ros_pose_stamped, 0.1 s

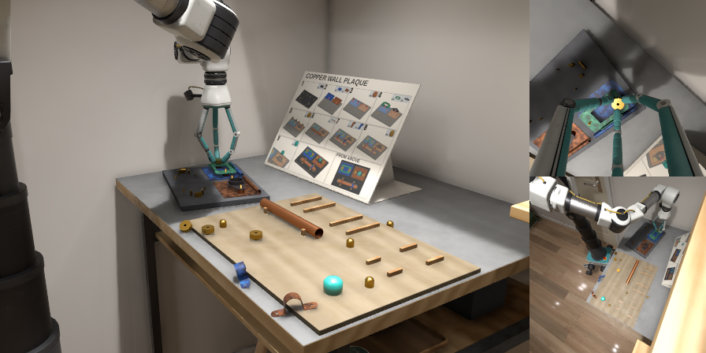R 616 91 46, 0 0 -100, 99 -12 0, 19, tips 0 -15 199, 14 8 199, -14 8 199. Base. Camera -274 -927 406, 69 66 -29, 69 -73 -1
pose: {position: {x: 0.6163, y: 0.0908, z: 0.0462}, orientation: {x: -0.747, y: -0.665, z: 0.000, w: 0.001}}
gripper: {position: 0.0186}
thumb: {thumb_x: 0.0000, thumb_y: -0.0152, thumb_z: 0.1986}
index: {index_x: 0.0135, index_y: 0.0077, index_z: 0.1989}
middle: {middle_x: -0.0144, middle_y: 0.0077, middle_z: 0.1990}
base: {forward: 0.0000, left: 0.0000, turn_left: 0.000}

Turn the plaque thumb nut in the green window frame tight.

pose: {position: {x: 0.6167, y: 0.0908, z: 0.0450}, orientation: {x: -0.923, y: -0.385, z: 0.000, w: 0.002}}
gripper: {position: 0.0040}
thumb: {thumb_x: 0.0000, thumb_y: -0.0027, thumb_z: 0.1945}
index: {index_x: -0.0034, index_y: 0.0018, index_z: 0.1929}
middle: {middle_x: 0.0024, middle_y: -0.0022, middle_z: 0.1920}
base: {forward: -0.0001, left: 0.0001, turn_left: 0.000}
